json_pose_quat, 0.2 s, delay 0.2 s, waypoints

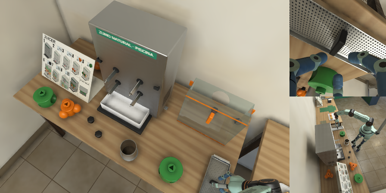R 339 -498 77, 17 44 -88, -92 38 1, 40, tips 0 -28 147, 25 14 147, -24 14 147. Base. Camera 156 -135 1095, 53 4 -84, 10 -100 2
{"arm": {"position": [0.339, -0.498, 0.077], "rotation": [0.199, -0.538, 0.808, 0.138], "gripper": 0.040, "thumb": [0.000, -0.028, 0.147], "index": [0.025, 0.014, 0.147], "middle": [-0.024, 0.014, 0.147]}, "base": [0.000, 0.000, 0.000]}

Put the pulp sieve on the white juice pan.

{"arm": {"position": [0.347, -0.494, 0.044], "rotation": [0.197, -0.544, 0.804, 0.137], "thumb": [0.000, -0.029, 0.147]}}
